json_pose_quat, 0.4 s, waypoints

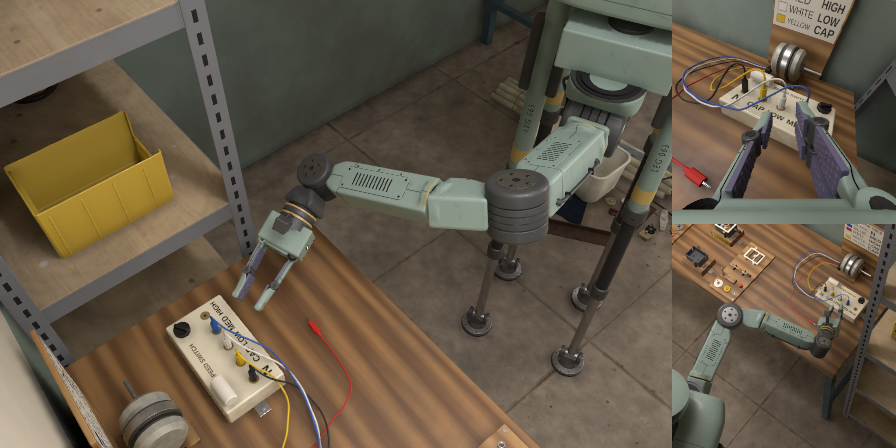R 805 -409 91, 92 -6 -39, 1 -98 19, 28. Camera 1270 64 1042, -54 -34 -77, -49 87 -4
{"arm": {"position": [0.805, -0.409, 0.091], "rotation": [0.077, 0.831, 0.059, 0.548], "gripper": 0.028}}

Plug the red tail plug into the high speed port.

{"arm": {"position": [0.797, -0.379, 0.093], "rotation": [0.065, 0.890, 0.216, 0.397]}}
